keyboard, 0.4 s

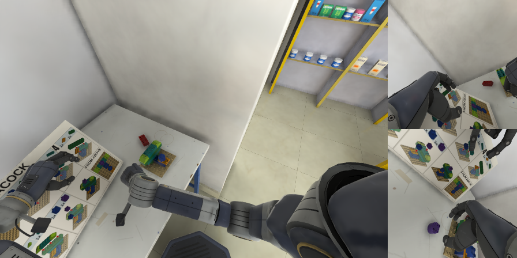R -221 634 249, 10 95 29, -87 -6 49, 45, tips 15 17 124, 24 77 126, 6 77 125, -10 40 66, -22 40 59. L -405 495 234, 5 82 58, -7 58 -81, 45, tips 15 -17 124, 23 -77 125, 6 -77 125, -10 -40 66, -21 -39 60. Base. Head -15 50. Camera 710, 0 77 64, 100 0 0

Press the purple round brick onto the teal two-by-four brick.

R> a3 f18 s4 q5 l3 x1
